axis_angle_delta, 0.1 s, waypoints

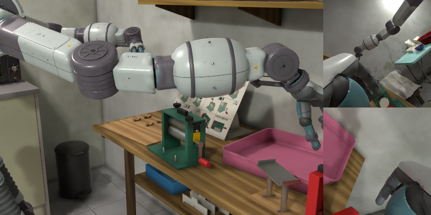R 809 -834 1061, 9 -33 -94, 99 10 6, 26, tips 21 26 154, 22 90 155, 9 54 93. L 632 137 1091, -6 -52 -85, 12 84 -52, 40, tips 22 -28 153, 30 -88 155, 6 -88 154. Camera 60 -1564 1433, 36 89 -28, 93 -38 -1

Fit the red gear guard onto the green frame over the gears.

right position: 0.0 0.0 -1.5; rotation: 0.31 -0.27 -0.91 0.3; gripper: 2.2; thumb: 0.0 0.6 0.0; index: 0.0 -0.4 0.0; middle: 0.0 0.0 -0.1
left position: 0.1 -0.1 0.0; rotation: -0.15 -0.73 0.67 0.3; gripper: 4.0; thumb: 0.0 0.0 0.0; index: 0.0 0.0 0.0; middle: 0.0 0.1 0.0
